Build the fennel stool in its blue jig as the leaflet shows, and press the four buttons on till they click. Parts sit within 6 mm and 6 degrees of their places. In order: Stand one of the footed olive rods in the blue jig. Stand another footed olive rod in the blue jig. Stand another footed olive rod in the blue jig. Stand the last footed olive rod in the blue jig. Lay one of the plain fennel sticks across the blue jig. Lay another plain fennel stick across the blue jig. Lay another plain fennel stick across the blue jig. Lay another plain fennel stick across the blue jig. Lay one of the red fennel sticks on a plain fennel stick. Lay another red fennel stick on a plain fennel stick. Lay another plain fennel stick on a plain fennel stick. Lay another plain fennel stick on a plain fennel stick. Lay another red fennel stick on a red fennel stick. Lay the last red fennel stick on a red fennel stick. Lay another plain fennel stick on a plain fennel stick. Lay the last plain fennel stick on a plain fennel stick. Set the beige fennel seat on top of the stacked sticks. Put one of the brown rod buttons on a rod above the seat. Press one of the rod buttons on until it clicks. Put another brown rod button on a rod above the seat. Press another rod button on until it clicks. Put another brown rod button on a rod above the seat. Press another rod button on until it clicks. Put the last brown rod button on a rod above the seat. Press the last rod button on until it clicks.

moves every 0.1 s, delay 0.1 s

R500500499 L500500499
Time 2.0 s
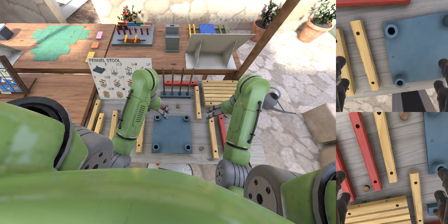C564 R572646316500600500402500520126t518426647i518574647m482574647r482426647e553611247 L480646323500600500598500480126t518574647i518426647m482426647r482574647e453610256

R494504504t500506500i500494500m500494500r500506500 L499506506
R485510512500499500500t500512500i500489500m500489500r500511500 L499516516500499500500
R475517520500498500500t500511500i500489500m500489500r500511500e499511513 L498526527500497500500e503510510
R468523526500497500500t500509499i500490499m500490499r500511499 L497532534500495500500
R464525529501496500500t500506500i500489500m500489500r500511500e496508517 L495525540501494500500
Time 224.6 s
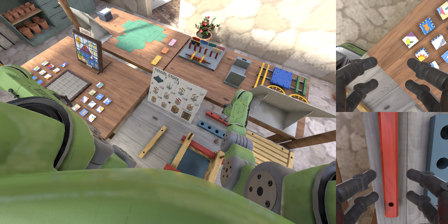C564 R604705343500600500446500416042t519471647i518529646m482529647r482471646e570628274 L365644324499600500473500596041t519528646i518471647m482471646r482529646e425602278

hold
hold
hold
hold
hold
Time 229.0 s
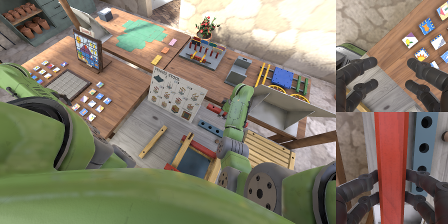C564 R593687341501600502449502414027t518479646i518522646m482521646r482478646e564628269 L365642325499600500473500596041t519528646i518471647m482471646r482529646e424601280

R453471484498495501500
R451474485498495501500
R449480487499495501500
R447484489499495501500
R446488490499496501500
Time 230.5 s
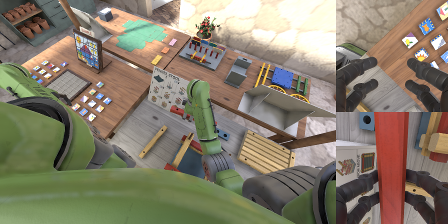C564 R531666328500600500463500407027t518479646i518522646m482521646r482478646e547626256 L365642325499600500473500596041t519528646i518471647m482471646r482529646e425601280

hold
B500497498
B498489492
B496477483
B494465475
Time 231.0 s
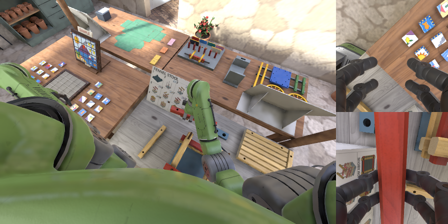C564 R533666328500600500463500407027t518479646i518522646m482521646r482478646e548626256 L366643325500600500473500596041t519528646i518471647m482471646r482529646e426601279

B492454468
B489445461
B488439456
B487436454
B487435454
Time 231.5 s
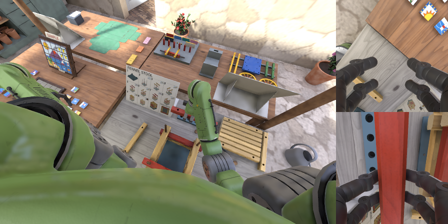C564 R532666328499600500463500407027t518479646i518522646m482521646r482478646e543626257 L365642325499600500473500596041t519528646i518471647m482471646r482529646e421601279

B487437455
B488441457
B490448462
B492457468
B494467476
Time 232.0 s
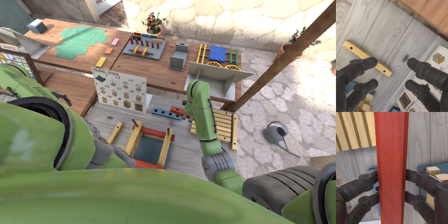C564 R531666328499600500463500407027t518479646i518522646m482521646r482478646e543626258 L364642325499600500473499596041t519528646i518471647m482471646r482529646e420601280

R497499500500500499500 B496479485
hold
hold
hold
R498500500
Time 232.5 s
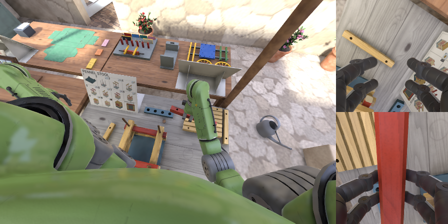C564 R530666329500600500463500407027t518479646i518522646m482521646r482478646e545626257 L364642325499600500473499596041t519528646i518471647m482471646r482529646e423601281

hold
hold
hold
hold
hold
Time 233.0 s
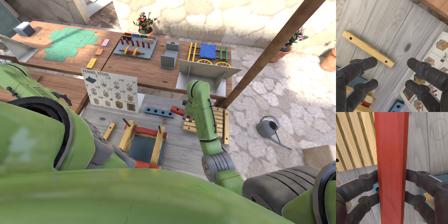C564 R531666328500600500463500407027t518479646i518522646m482521646r482478646e547626256 L365642325499600500473499596041t519528646i518471647m482471646r482529646e424601280

hold
R488492498
R476484496
R464477494
R457475493
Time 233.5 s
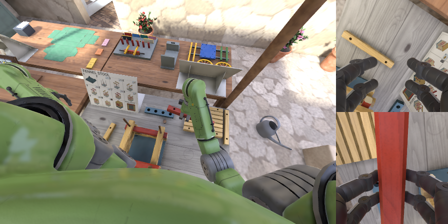C564 R525662327500600500463500407027t518479646i518522646m482521646r482478646e546625256 L365642325499600500473500596041t519528646i518471647m482471646r482529646e425601280

R452474493
R451476494
R451476494500498501500
R452477494500496501500
R452478492500494501500
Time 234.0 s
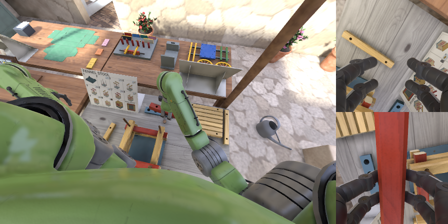C564 R499650325500600500465501406027t518479646i518522646m482521646r482478646e537616262 L365642325499600500473500596041t519528646i518471647m482471646r482529646e425601280

R451480489500493501500
R450483486500492501500
R450487483500492501500
R452492479500494501500
R455496476500496501500
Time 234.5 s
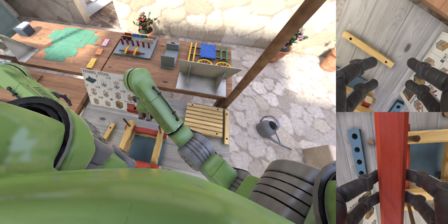C564 R473641318501600500477500403027t518479646i518522646m482521646r482478646e524607266 L365642325499600500473500596041t519528646i518471647m482471646r482529646e425601280

R464499479
R475501484500499501500
R488501491
hold
R501499499
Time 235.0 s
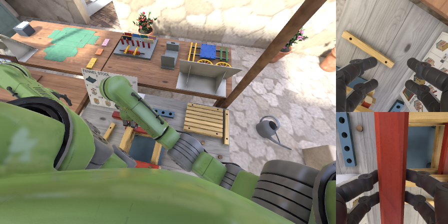C564 R459642311500600500480500402027t518479646i518522646m482521646r482478646e515607266 L365642325499600500473500596041t519528646i518471647m482471646r482529646e425601280

hold
R501500500
R501507501500499500500
R501514503e499507501
R501514502e501505500
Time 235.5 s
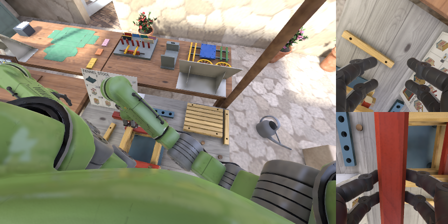C564 R459644312500600500480500402027t518479646i518522646m482521646r482478646e515608266 L365642325499600500473500596041t519528646i518471647m482471646r482529646e425601280

R501509500e501502499
R501506499e501502499
R501505498e501502499
R501503498
hold
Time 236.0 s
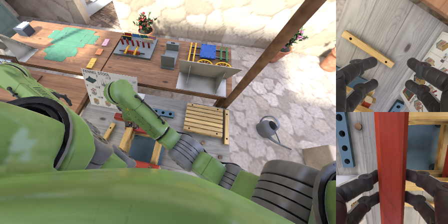C564 R458649312500600500480500402027t518479646i518522646m482521646r482478645e516610266 L365642325499600500473500596041t519528646i518471647m482471646r482529646e425601280

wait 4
R502499498
hold
hold
hold
R501510498
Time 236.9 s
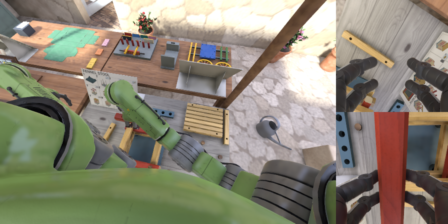C564 R459649312500600500480500402027t518479646i518522646m482521646r482478645e516610266 L365642325499600500473500596041t519528646i518471647m482471646r482529646e425601280

R501523498e501511498
R501536499e504515497
R501542499
R501541499
R501535499
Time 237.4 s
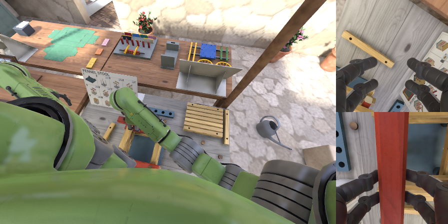C564 R459661312500600500480500402027t518479646i518522646m482521646r482478645e517615265 L365641325499600500473500596041t519528646i518471647m482471646r482529646e425600280

R501526499
R501517498
R501507498
R501502499
hold
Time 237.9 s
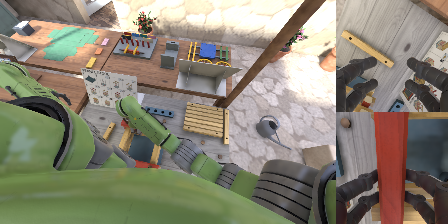C564 R459674312500600500480500402027t518479646i518522646m482521646r482478645e519621264 L365641325499600500473500596041t519528646i518471647m482471646r482529646e425600280

hold
Rt500524489i499465483m499465482r499534483
Rt500508497i500487496m500487496r500513496
Rt500499500i500500501m500500501r500500501
Rt500499500i500501500m500501500r500499500
Rt500499500i500501500m500501500r500499500
Rt500499499i500502499m500501499r500499499
Rt500496500i500504500m500505500r500496500
Rt500495500i500504500m500506500r500495500
Rm500504500r500497500
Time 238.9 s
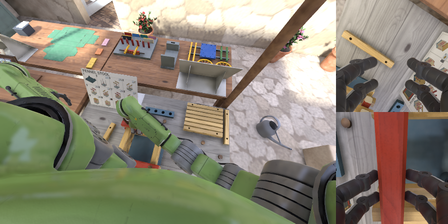C564 R459674312500600500480500402035t518475646i518526646m482525646r482475646e519621264 L365641325499600500473500596041t519528646i518471647m482471646r482529646e425600280

hold
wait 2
R501498498
R501492498
R502484499500499500500
R505478503500498500500
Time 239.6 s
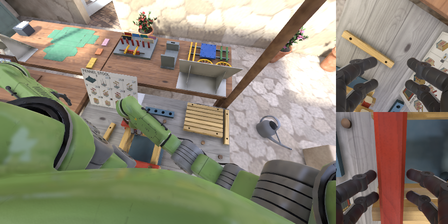C564 R459673312500600500480500402041t518471646i518529646m482529647r482472646e519621264 L365641325499600500473500596041t519528646i518471647m482471646r482529646e425600280

R511478507501496500500
R524482516501492500500
R538487525502487499500
R546492528502483499500
R549496527502481500500
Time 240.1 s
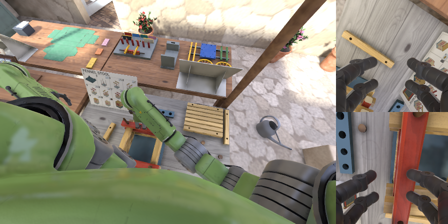C564 R468663319500600502492502400041t518471646i518529646m482529647r482472646e523617265 L365641325499600500473500596041t519528646i518471647m482471646r482529646e425600280

R552503520503479500500
R554509513503478500500
R555514506504477500500
R554517502504476500500
R554521498503475500500
